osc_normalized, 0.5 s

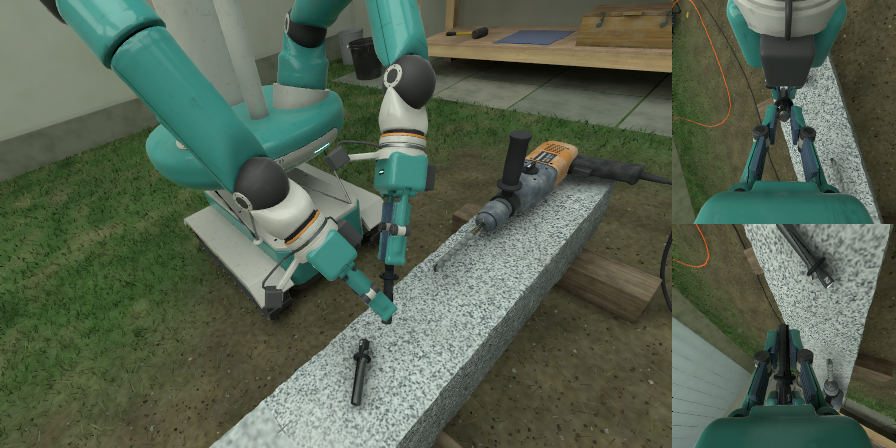R 647 -182 379, 58 26 -77, -81 29 -51, 13. L 629 -134 435, 29 -54 -79, -80 32 -51, 17. Camera 865 -382 762, -65 45 -61, 65 74 -15

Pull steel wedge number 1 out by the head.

[0.000, 0.000, 0.000, 0.000, 0.000, 0.000, 1.00, -0.003, 0.002, -0.001, 0.003, 0.007, 0.000, 0.28]
